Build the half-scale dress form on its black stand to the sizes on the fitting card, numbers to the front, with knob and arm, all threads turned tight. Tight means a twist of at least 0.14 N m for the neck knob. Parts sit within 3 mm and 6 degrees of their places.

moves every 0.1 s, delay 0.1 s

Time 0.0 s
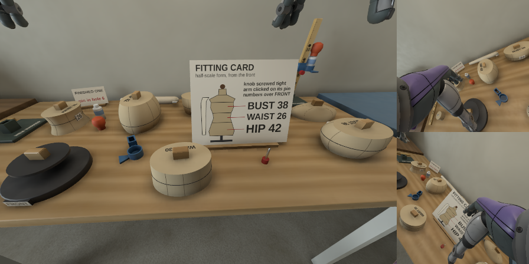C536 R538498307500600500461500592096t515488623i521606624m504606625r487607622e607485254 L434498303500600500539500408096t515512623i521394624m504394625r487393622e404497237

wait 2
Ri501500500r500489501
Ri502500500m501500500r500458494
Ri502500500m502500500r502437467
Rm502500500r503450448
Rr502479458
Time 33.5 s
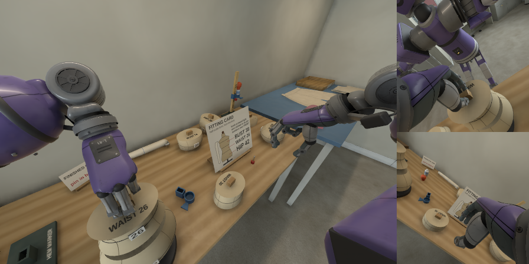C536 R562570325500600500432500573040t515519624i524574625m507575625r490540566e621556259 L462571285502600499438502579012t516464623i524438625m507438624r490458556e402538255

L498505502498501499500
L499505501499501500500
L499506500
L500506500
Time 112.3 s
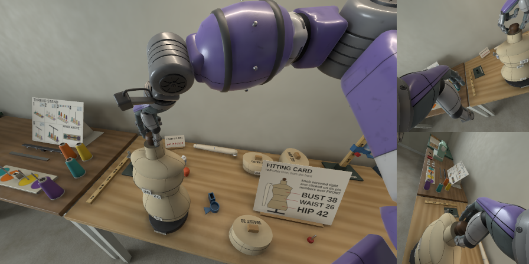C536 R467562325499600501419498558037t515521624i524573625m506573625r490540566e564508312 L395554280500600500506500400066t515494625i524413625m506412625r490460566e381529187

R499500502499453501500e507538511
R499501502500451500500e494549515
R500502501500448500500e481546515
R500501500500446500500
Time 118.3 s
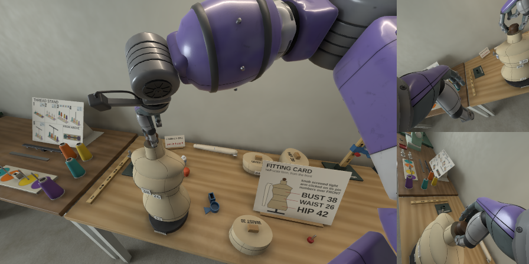C536 R467562325499600502436498577036t515522624i524572625m506573625r490540565e558503310 L395554280500600500506500400066t515494625i524413625m506412625r490460566e381529187

R500500501499451500500e528525505
R500501502499455500500
R499500501499454500500e504536511
R500501501499452500500e495546515
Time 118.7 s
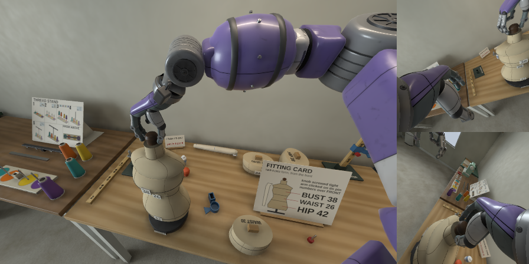C536 R467562325498600500402498520036t515522624i524572625m506573625r490540566e565514314 L395554280500600500506500400066t515494625i524413625m506412625r490460566e382529187

R501501501500449500500
R500503501500445500500
R499499500500445501500
R499501499500453500500
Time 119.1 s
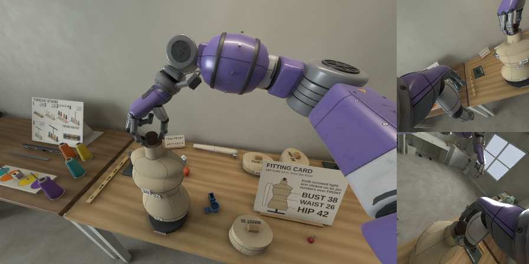C536 R467562325498600498414498449036t515522624i524572625m506573625r490540566e555528318 L395553280500600500506500400066t515494625i524413625m506412625r490460566e381529187

R500500499500464500500e466503503
R500500500501480500500
R500500500501493500500
hold
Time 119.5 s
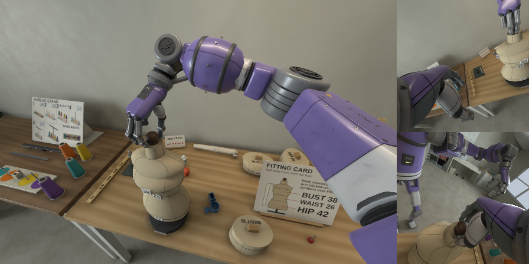C536 R467562325498600498436497423036t515522624i524572625m506573625r490540566e546529319 L395553280500600500506500400066t515494625i524413625m506412625r490460566e382529187

hold
Rt500502500i500497500m500497500
Rt500508500i500492500m500492500
Rt500503500i500499500m500499500
Rt501513497i499496498m500496498r500501498
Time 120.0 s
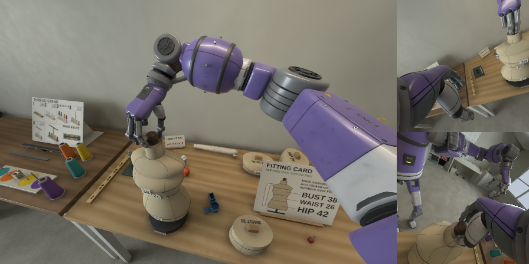C536 R467562325498600498436498423028t515525624i524568625m506568625r490540566e546529319 L395553280500600500506500400066t515494625i524413625m506412625r490460566e382529187

Rt502523493i499491497m500492496r500500497
Rt503529489i498486496m500487495r500500497
R500500500500503500500r500500497
R500500500500515500500t503528489i498484496m499485495r500500497
